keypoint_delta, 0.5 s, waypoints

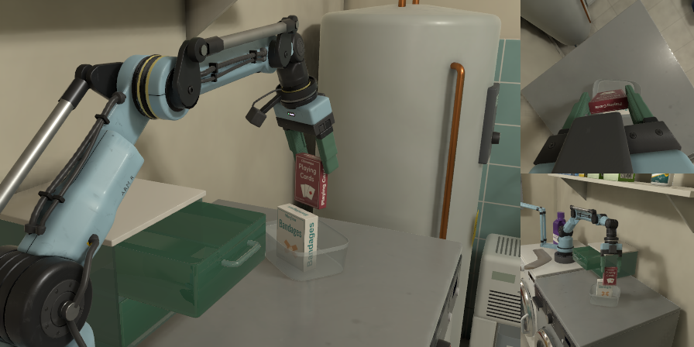R 102 265 962, 28 93 23, 64 0 -77, 65. Camera 451, 0 29 96, 100 -1 0

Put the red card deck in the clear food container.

R501571500502501493495501504
